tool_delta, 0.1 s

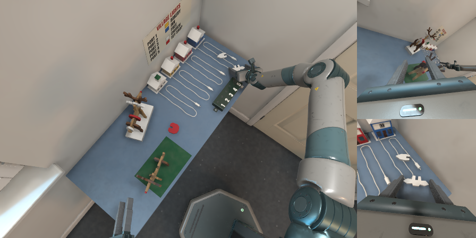R 355 1101 658, -15 71 69, 98 0 21, 88. L -205 920 -64, 1 33 94, 59 -76 26, 62. Base. Camera 1119, 1 95 30, 100 -1 0

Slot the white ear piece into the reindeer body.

R519492474500499501490 L500500500 B500500500
